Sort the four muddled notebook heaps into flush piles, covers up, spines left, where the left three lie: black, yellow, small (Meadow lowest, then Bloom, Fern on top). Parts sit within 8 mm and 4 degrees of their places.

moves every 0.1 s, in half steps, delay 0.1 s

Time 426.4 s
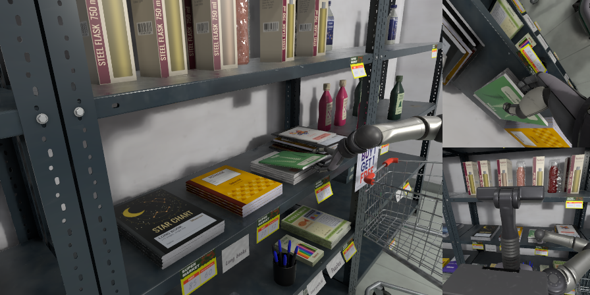C517 R576587499431503572502600498023t513522604i517558605m504557605r489557602e673564488

Rt500503501i500497501m500502500r500495500
Rt500503500i500496500r501500500
Rt500505500i500494500r500502500
Rt499506500i500494500
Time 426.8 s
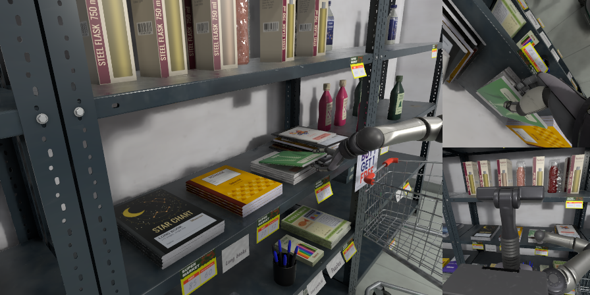C517 R576586499431500573500600500019t513525605i517555606m503558605r489553602e673564488

Ri500499500r500501500
Rt500505500
Rt500506500
Rt500506500
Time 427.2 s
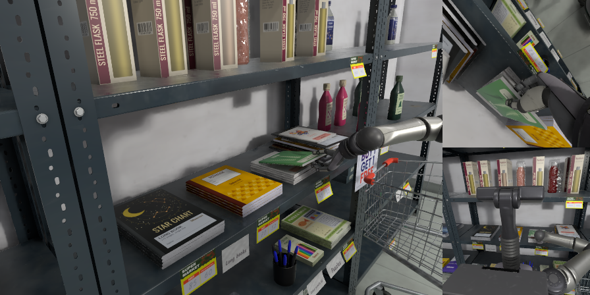C517 R576586499431501573500600499012t512531605i517553606m503558605r490556602e673564488

Rt500503499i500496499m500499500r500499500
Rt501508496i500492498m500497499r500498499
Rt502515492i500487496m500494498r500497499
Rt503519490i500485495m500494498r500497499
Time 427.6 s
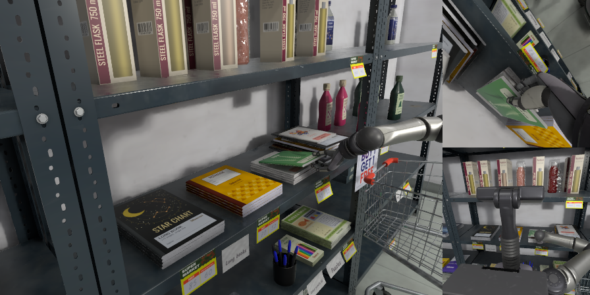C517 R576586499431501573500600499007t513535604i517553606m503557605r490555602e673564488

Rt502518491
Rm500497499
hold
hold
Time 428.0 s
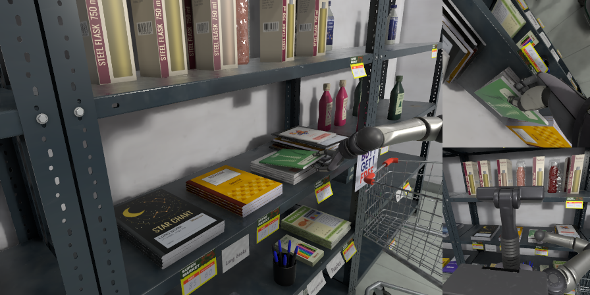C517 R576586499431501573500600499003t513537603i519552606m503554604r490554602e673564488

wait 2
R501496498502500501500
R501484496508500507500
R501470496514500514500
R502458494520500520500
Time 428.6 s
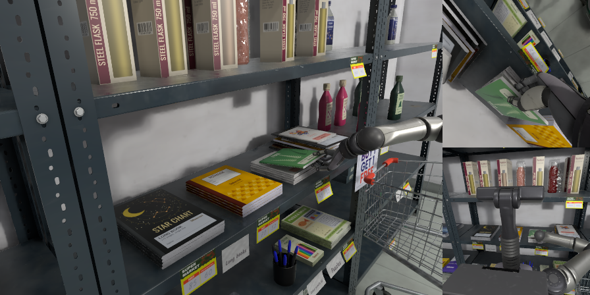C517 R576585499431498573498600502003t513537603i519552606m503554604r490554602e673564488

R504454495523500524500
R502464494519500518500
hold
hold
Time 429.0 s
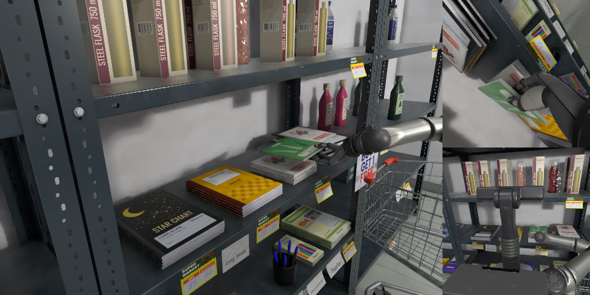C517 R577579498432483571488598512004t512536604i519551606m503554604r490554602e675564487

hold
hold
R468498484t504518492i498486495r500497499
R433498468500498500500
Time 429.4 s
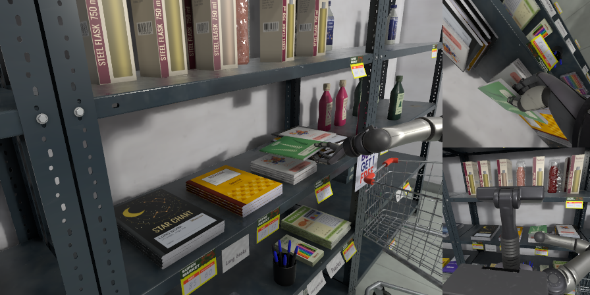C517 R576578498432481571487598514004t512536604i519551606m503554604r490554602e675564487

R400500448
R390500435
R397498423
R408498416e378490471
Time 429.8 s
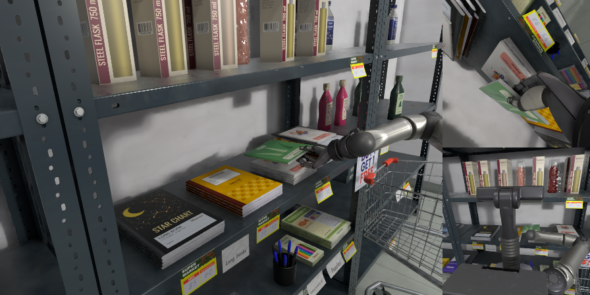C517 R560578490432481571487598514004t513535604i518551606m503553604r489554601e659561487

R417498413501498503500e389492465
R423498409e396496459
R426496395e394494447
R432498380500498500500
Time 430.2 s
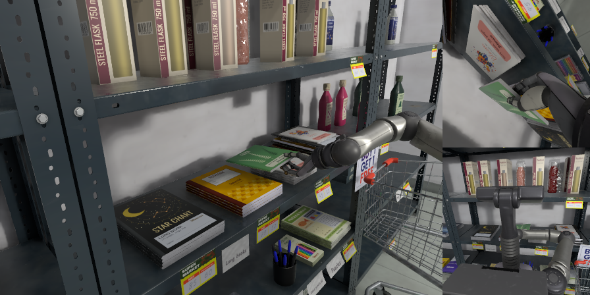C517 R545578476432481570486598514004t513535604i518551606m503553604r489554601e639559482

R444498381
R458502395498498499500
R476514433494498493500
R489532468486498486500
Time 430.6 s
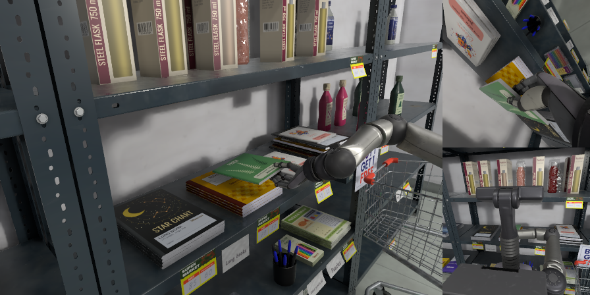C517 R536578457431482570487598513004t513535604i518551606m503553604r489554601e622558471

R496544494480498480500
R497546501478498479500
R499532502484500485500
Rt503514494i499490496
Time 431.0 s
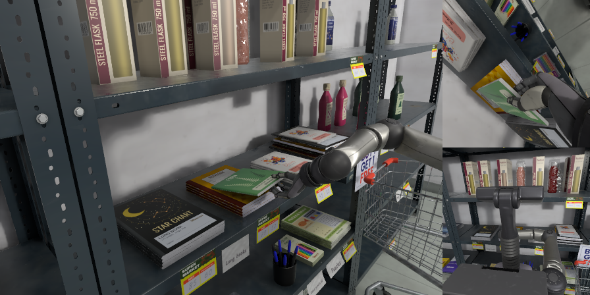C517 R534586455429498571498600501004t513536604i518551606m503553604r489553601e619560470

R500504500t501504499i500496499m500499500r500499500
R500500500501500498500t500499500i500501500m500501500r500501500
Rt499497500i500502500m500503500r500503500
Rt499496500i500503500m500504500r500505500
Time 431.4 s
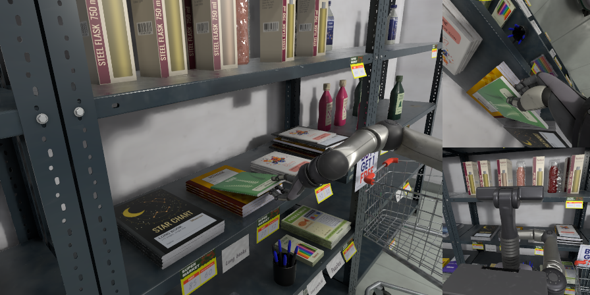C517 R534587455429501571500600499006t513534604i518553606m503554604r489553601e619561470

Rt500495500i500503500m500505500r500506500
Rt500488500i500507499m500508501r500508501
Rt500489500i500506499m500505501r500504501
Rt500491500i500505499m500501501r500500501
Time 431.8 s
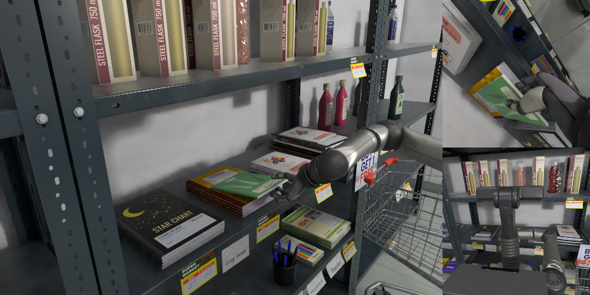C517 R534587455429501571501600500021t513527604i518559606m503561604r489561602e619561470

Rm500497500r500498500
Ri500500499m500497500
Ri500497500
R501500498498500499500m500498500
R500502500494500493500
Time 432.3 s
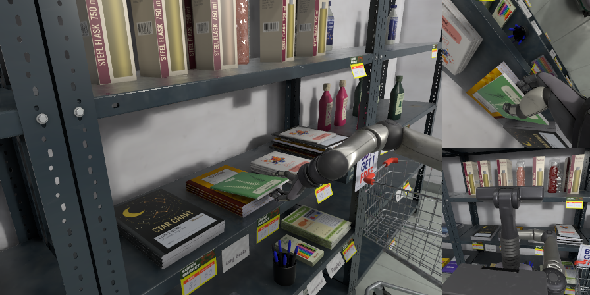C517 R534587455429501571501600500028t513520604i518562605m503560605r489560602e619561470

R497506501486500486500m500498500
R495512502474500473500
R492516504464500465500
R492520505458500459500
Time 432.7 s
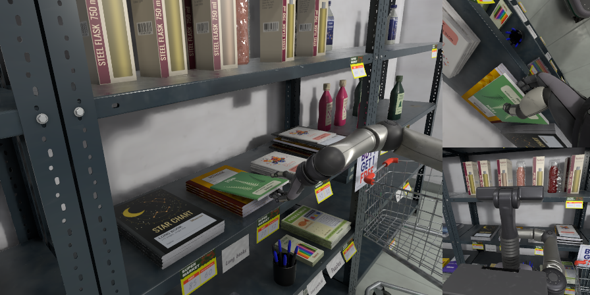C517 R534589455430511570508599492027t513520604i518560605m503559605r489560602e618562469

R491520507457500456500
R493518506463500463500
R494512504472500472500
R501506498485500484500
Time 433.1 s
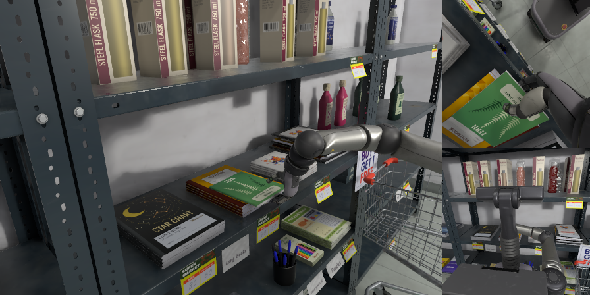C517 R533594457437544564531590468026t513520604i518559605m503559605r489560602e615564467

R507502492m500501500
R515500484
R520498480
R526498476
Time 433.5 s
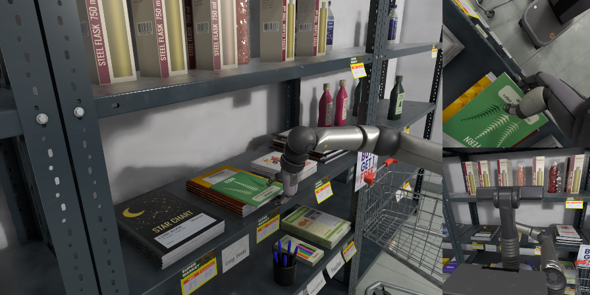C517 R533595456440553560538585462026t513520604i518559605m503559605r489560602e614564466

R529492468501500503500
R528464448507500509500
R520430429515500516500
R501404428522500521500e482450461
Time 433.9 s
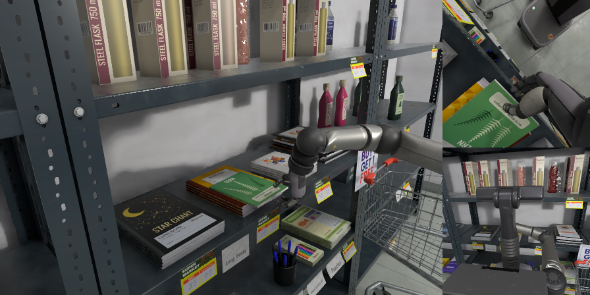C517 R538593451439552561536586463027t513520604i518559605m503559605r489560602e616563467

R486400441523500524500
R483428466517500517500
hold
R498488495
